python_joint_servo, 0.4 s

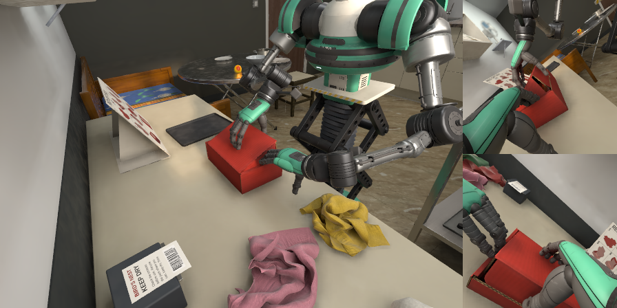R joints 43 20 -62 113 4 -95 66, 458 9 904, 11 0 -99, 99 -5 11, 89, tips 15 -4 124, 21 100 125, 4 101 125, -12 97 121, -27 96 107. L joints 25 33 -16 83 98 -83 -82, 461 161 861, 2 -44 -90, -1 90 -44, 96, tips 15 12 123, 21 -104 125, 4 -106 126, -13 -107 122, -28 -105 102. Torso joints 287. Base. Camera 857 562 1298, -42 -73 -54, -84 54 -8
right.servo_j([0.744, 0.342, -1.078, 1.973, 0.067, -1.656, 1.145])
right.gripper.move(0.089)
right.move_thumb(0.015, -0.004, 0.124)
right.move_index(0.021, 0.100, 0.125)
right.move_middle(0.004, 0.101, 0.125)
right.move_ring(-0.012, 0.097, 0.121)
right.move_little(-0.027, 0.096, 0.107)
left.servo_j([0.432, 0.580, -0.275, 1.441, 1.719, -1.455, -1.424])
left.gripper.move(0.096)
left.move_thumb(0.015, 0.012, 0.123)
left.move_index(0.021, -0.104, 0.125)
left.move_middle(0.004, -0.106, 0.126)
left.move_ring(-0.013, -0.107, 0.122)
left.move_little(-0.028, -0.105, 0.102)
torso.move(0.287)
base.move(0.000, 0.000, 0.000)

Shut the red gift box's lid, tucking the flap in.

right.servo_j([0.756, 0.302, -1.011, 1.921, 0.236, -1.735, 1.093])
right.gripper.move(0.070)
right.move_thumb(0.015, 0.002, 0.125)
right.move_index(0.021, 0.092, 0.126)
right.move_middle(0.003, 0.092, 0.125)
right.move_little(-0.028, 0.098, 0.106)
left.servo_j([0.456, 0.629, -0.250, 1.496, 1.729, -1.499, -1.350])
left.gripper.move(0.083)
left.move_thumb(0.015, -0.001, 0.124)
left.move_index(0.021, -0.091, 0.125)
left.move_middle(0.004, -0.105, 0.126)
left.move_ring(-0.013, -0.094, 0.122)
left.move_little(-0.027, -0.097, 0.106)
